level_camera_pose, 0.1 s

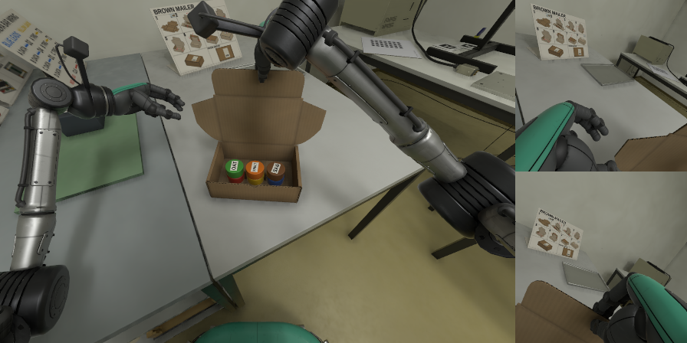R 11 174 422, -11 88 46, 6 -45 89, 0, tips 16 39 124, 24 51 126, 6 51 125, -10 40 63, -21 39 56. L -208 271 437, 82 56 9, 12 -2 -99, 35, tips 15 -22 124, 24 -71 125, 6 -72 125, -10 -40 66, -22 -39 60. Base. Head 0 34. Camera 1172, 0 76 65, 100 0 0
R503544355489588546506455589000t500500500i500500500m500500500r500500500l500500500 L448568359582556509512498401035t500500500i500500500m500500500r500500500l500500500 B500500500 E500500

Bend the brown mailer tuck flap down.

R503545355490579560506440580000t506539476i492476487m498479487r500500498l501501498 Lm500500499
